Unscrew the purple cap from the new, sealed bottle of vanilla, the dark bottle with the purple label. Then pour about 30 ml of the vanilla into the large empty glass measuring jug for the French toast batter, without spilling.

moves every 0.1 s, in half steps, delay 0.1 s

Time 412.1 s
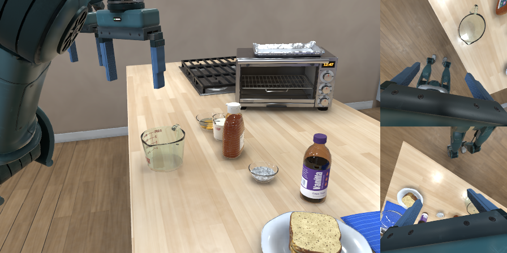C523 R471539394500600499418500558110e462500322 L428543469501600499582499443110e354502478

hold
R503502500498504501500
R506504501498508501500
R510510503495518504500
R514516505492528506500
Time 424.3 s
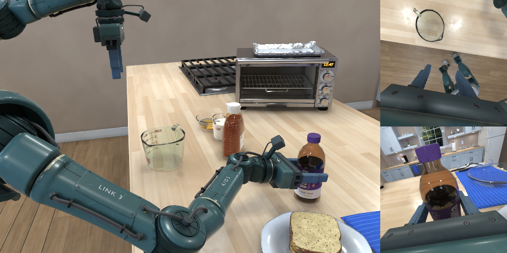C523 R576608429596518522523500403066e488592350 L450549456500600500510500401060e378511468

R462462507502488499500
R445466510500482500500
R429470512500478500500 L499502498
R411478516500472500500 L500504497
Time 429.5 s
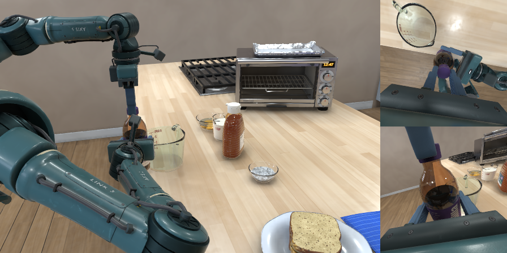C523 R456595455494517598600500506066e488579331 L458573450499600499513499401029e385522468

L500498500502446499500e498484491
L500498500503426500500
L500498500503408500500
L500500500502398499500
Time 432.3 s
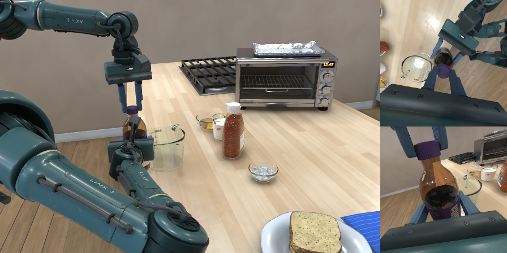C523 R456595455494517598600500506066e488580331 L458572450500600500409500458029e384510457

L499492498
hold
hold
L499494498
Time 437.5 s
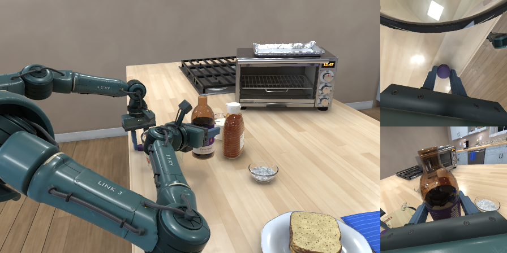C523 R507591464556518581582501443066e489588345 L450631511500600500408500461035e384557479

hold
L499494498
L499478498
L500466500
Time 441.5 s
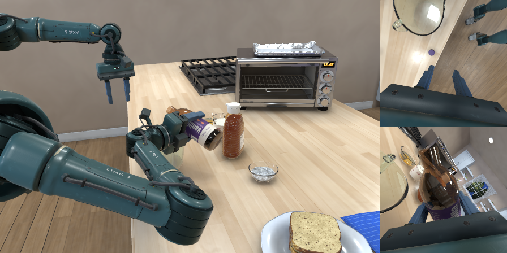C523 R501590468570507571531407478066e492587359 L438583502500600500408500460046e364522486

hold
hold
R500498497498500497500
R500498497496498495500
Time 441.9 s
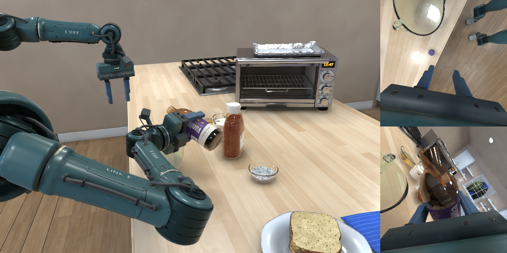C523 R501590468570507571531407478066e492587359 L438583502500600500408500460046e364522486

R502498499497498492500
R502498499494500489500
R500498500490500487500
R500496500490500487500
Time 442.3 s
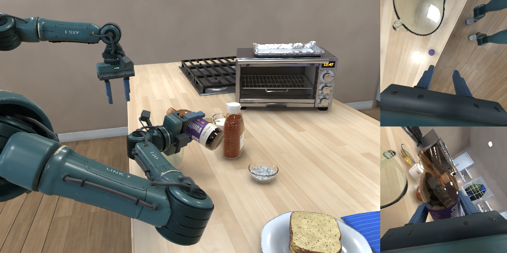C523 R502590467570505572526405482066e492586358 L438583502500600500408500460046e364522486

R502496499491500489500
R502498499494500489500
R502498499494500489500
R499498498493500491500e505488504
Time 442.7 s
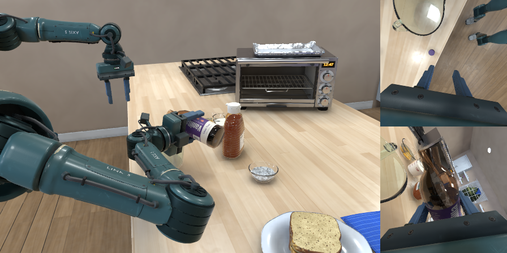C523 R502590467570504571518402488066e492585358 L438583502500600500408500460046e364522486

R499498498494500492500
R500498500495500494500e505486504
Re506488501
R500496500499500498500
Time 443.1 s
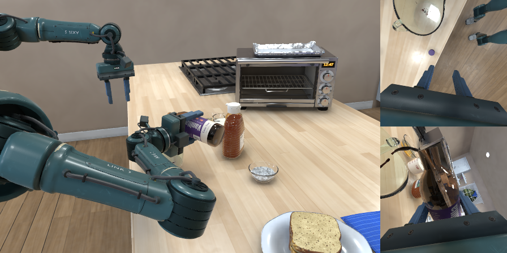C523 R502590467570503571512401492066e493583359 L438583502500600500408500460046e364521486

hold
hold
hold
hold
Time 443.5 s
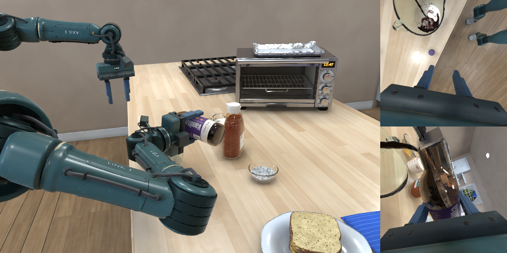C523 R502589467570503571511401493066e494582359 L438583502500600500408500460046e364522486

R500500500503500500500
R500500500504500502500
R500500500506500508500
R497500500509500515500
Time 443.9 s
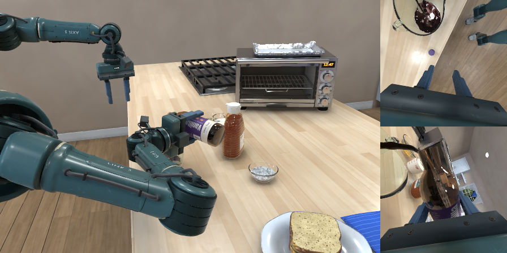C523 R502590467570502571512401491066e493583359 L438583502500600500408500460046e364522486

R497500500514500522500
R500498500518500524500
R502498499521500527500
R503500498522500528500
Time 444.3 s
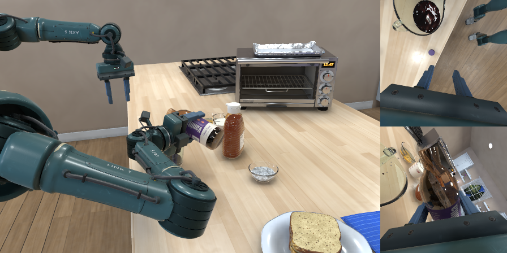C523 R502590467570506572527406481066e493583358 L438583502500600500408500460046e364522486

R505502496520500530500
R506500495520500530500
R506498495522500528500
R505500496523500530500
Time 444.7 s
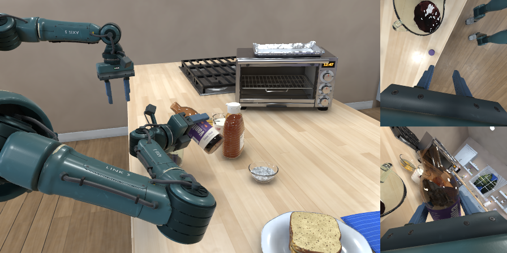C523 R503590466568510573548419467066e493584356 L438583502500600500408500460046e364522486

R505500496522500531500
R505500496520500530500
R505498496522500528500e493510485
R504500495523502530500
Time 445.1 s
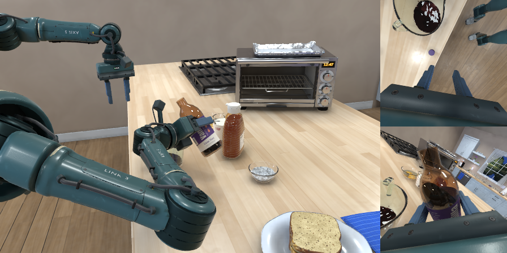C523 R504590466564514575565439455066e492584353 L438583502500600500408500460046e364522486

R504498495522502531500
R506498495522500531500
R506498495523500530500
R506500495522500528500
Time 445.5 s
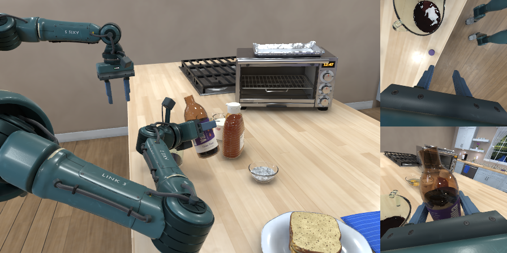C523 R505590465561516577577465447066e491585349 L438583502500600500408500460046e364521486

R505498496519500528500
R505498496518500527500
R503498498516500521500
R503500498511500514500
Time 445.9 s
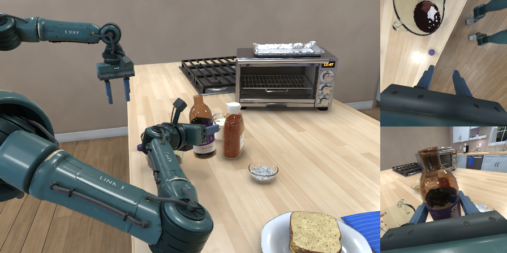C523 R506591464557517580582491444066e491585346 L438583502500600500408500460046e364521486

R502498499506500508500
hold
hold
R499500498
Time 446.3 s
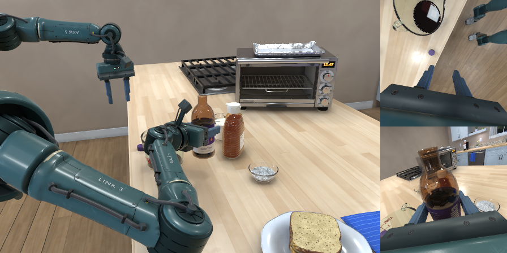C523 R507590464556517581582500443066e490586345 L438583502500600500408500460046e364521486

hold
R498500501498500497500
R498498501496500495500
R498498501494500492500
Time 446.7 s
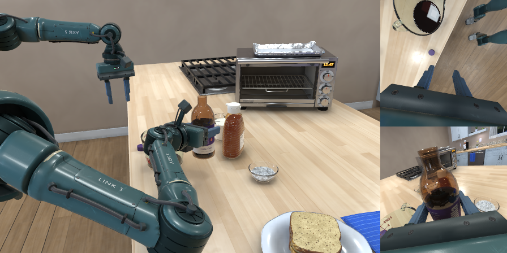C523 R507591464556517581582499443066e490586345 L438583502500600500408500460046e364521486

R497498500492500486500
R496498501488500481500
R495498504483500478500
R494498505480500475500
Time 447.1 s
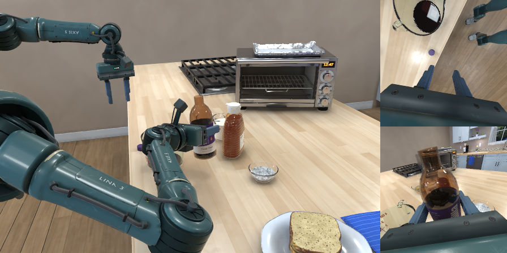C523 R506591464558517580582487444066e491585346 L438583502500600500408500460046e364521486

R494498502481500472500
R494498502481500472500
R494498505481500472500
R494498505481500472500
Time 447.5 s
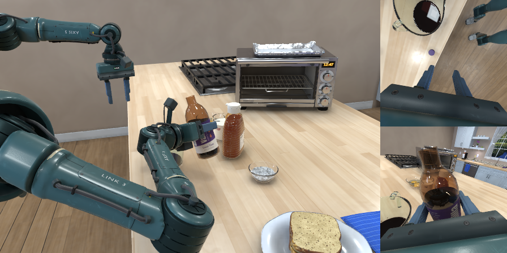C523 R505591465562516577576462447066e491585349 L438583502500600500408500460046e364521486

R495496504481500472500
R494498502480498475500
R494498502482500476500
R494498502483500475500
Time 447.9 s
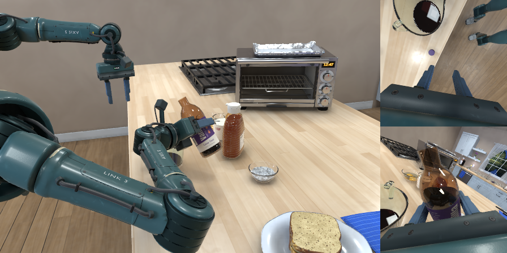C523 R504591466565514575566440455066e492585353 L438583502500600500408500460046e364521486

R495498504484500477500
R497498502484500477500
R495498504483500478500
R495496504484500479500
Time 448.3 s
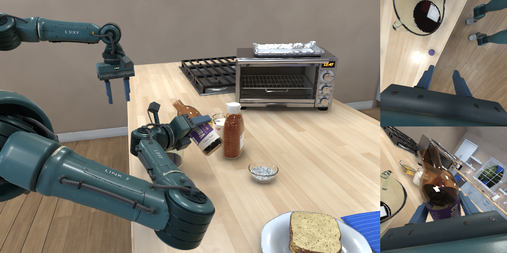C523 R503591466567511573553424463066e492585355 L438583502500600500408500460046e364521486

R495498504484500479500
R494498502486500478500
R496498501487500480500
R497498502488498484500
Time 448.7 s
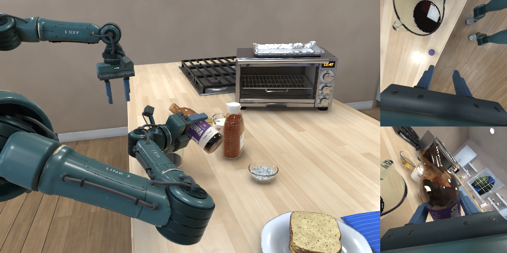C523 R502590467569509572539412473066e492585357 L438583502500600500408500460046e364521486

R497498502489498486500
R497498502493500488500
R498498501495500494500
R497498500498500497500
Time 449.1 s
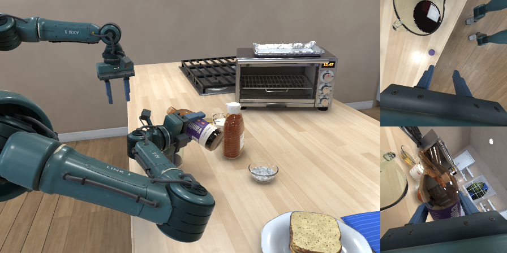C523 R501590467570506572529407480066e492585359 L438583502500600500408500460046e364521486

R499498498
hold
hold
R500498500
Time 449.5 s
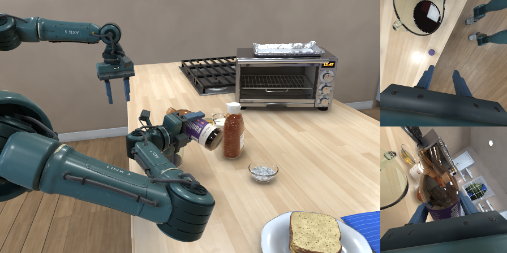C523 R501590467570506572528406481066e493585359 L438583502500600500408500460046e364521486

hold
hold
hold
hold
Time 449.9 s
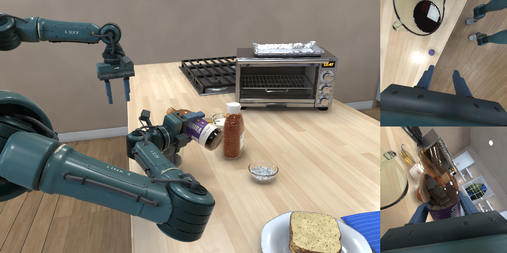C523 R501590467570506572528406481066e493585359 L438583502500600500408500460046e364521486

hold
R500498500498500497500
R500498500496500495500
R500498500495500494500
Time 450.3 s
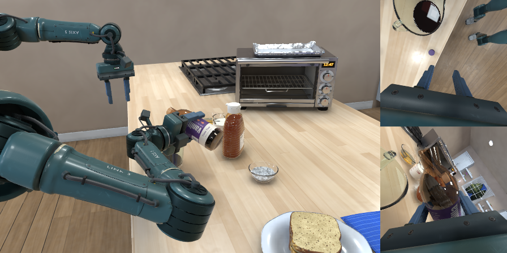C523 R501590467570506572528406481066e493585359 L438583502500600500408500460046e364521486

R502498499494500489500
R502496499493500488500
R502496499491500489500
R502498499491500489500
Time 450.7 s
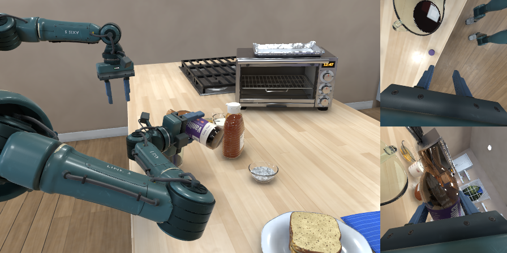C523 R502590467570504571521403485066e493584359 L438583502500600500408500460046e364521486

R500498497493500491500
R500498500494500492500
hold
R500498500500500497500
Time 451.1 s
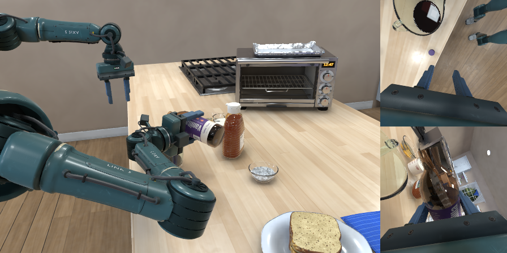C523 R502590467570504571514401491066e493584359 L438583502500600500408500460046e364521486

hold
hold
R500498500501500502500
R500498500505500506500
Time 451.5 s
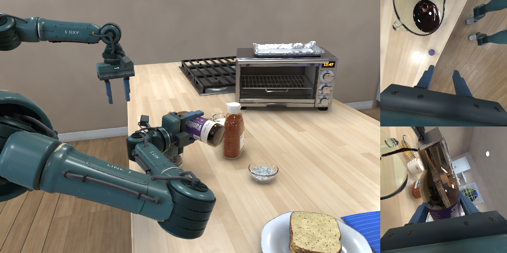C523 R502590467570503571513401491066e493584359 L438583502500600500408500460046e364521486

R498500501510500513500
R499500498513500520500
R500500497517500525500
R503498498521500527500
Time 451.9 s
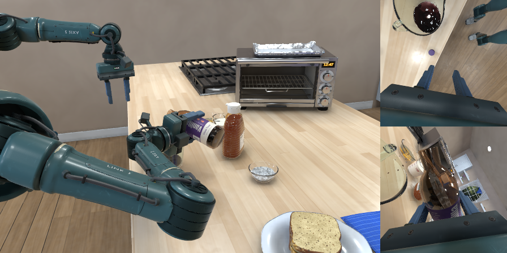C523 R502590467570505571523404484066e493584358 L438583502500600500408500460046e364521486

R503500498522500528500
R505500496522500528500
R506500495522502528500
R505500496522500531500
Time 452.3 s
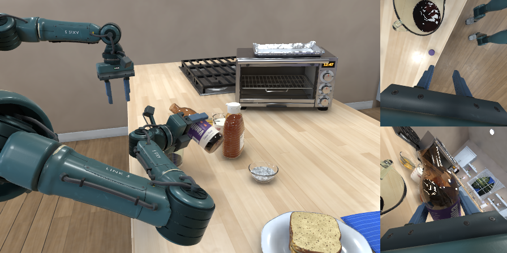C523 R503590467568509573543415470066e492585356 L438583502500600500408500460046e364521486

R505500496522500531500
R505500496520500530500
R505500496522500528500
R505498496523500530500
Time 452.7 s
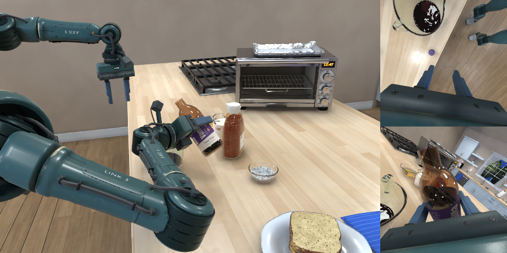C523 R504591466566514574562434457066e492585353 L438583502500600500408500460046e364521486

R505500494522502531500
R505498494522502531500
R505498496522500528500
R505498496522500528500
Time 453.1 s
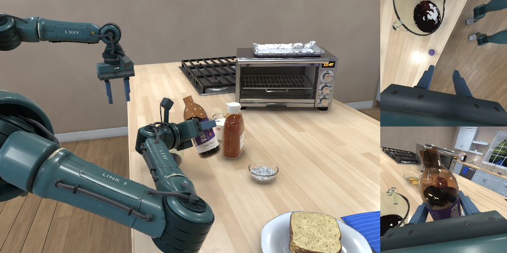C523 R505591465562516576575459448066e491586350 L438583502500600500408500460046e364521486

R505500496522500531500
R505498496522500528500
R505500496520500525500
R505498496515500519500
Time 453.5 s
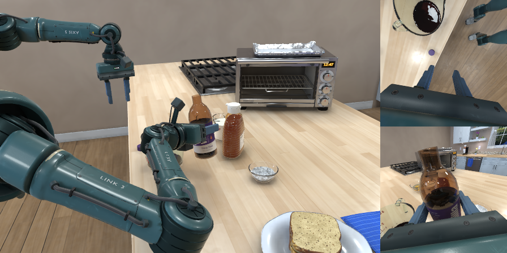C523 R506591464558517580581486444066e491586347 L438583502500600500408500460046e364521486

R503498498510502513500
hold
R499500498501500502500
hold
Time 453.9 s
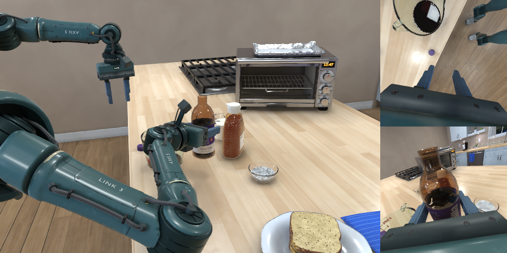C523 R507591464557517581582500442066e490586345 L438583502500600500408500460046e364521486

R500498500
hold
R506498498500502500500
R517498492500504500500
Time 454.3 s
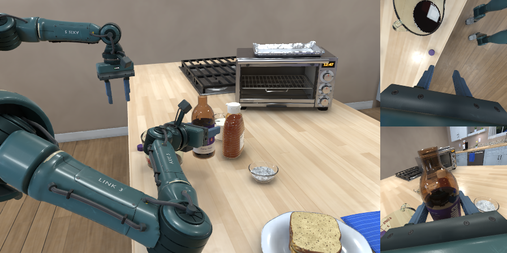C523 R507591464557517581582500443066e490586345 L438583502500600500408500460046e364521486

R532498486500508500500
R547500482500512500500
R563498474500518500500
R578498467500522500500
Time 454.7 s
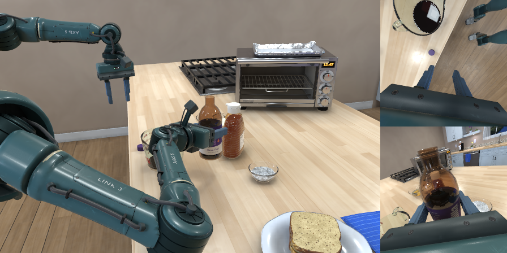C523 R514591461561517577578500438066e490585344 L438583502500600500408500460046e364521486

R590498463500524500500
R596500461500526500500
R597502458500528500500
R595506457500528500500
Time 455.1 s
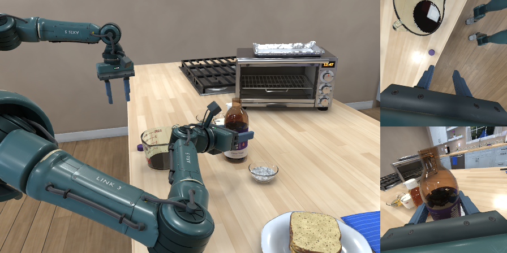C523 R533591454574518565566500425066e491583342 L438583502500600500408500460046e364521486

R594510455502528499500
R594514452502528499500
R590518450500528500500
R589522451499528498500
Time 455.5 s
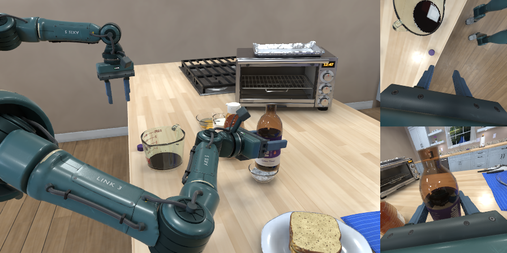C523 R555594444586517548549500413066e491583344 L438583502500600500408500460046e364521486

R580526456499526498500
R571528461500522500500
R557526466500518500500
R543528474500514500500
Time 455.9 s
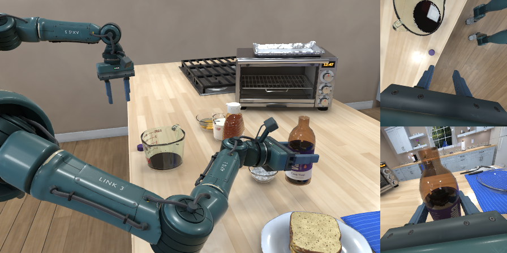C523 R573600434594517531531500405066e491586348 L438583502500600500408500460046e364521486

R528528484500510500500
R515528491500506500500
R506524495
R502520499
